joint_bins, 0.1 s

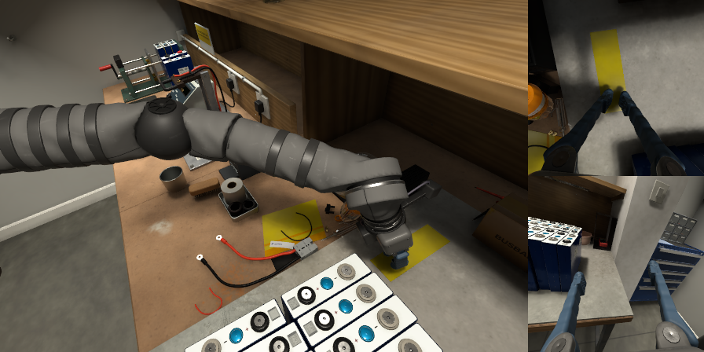R joints -44 19 66 122 -87 49 -89, 306 -609 1008, 99 -5 -14, 1 -92 39, 124. L joints 80 3 -99 42 -120 70 16, 755 41 835, 34 -5 -94, -14 -99 0, 14. Camera 471 -176 1359, 14 73 -67, 95 -30 -13

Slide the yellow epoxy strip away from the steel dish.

128 128 128 128 128 128 128 255 126 127 128 126 128 126 128 28
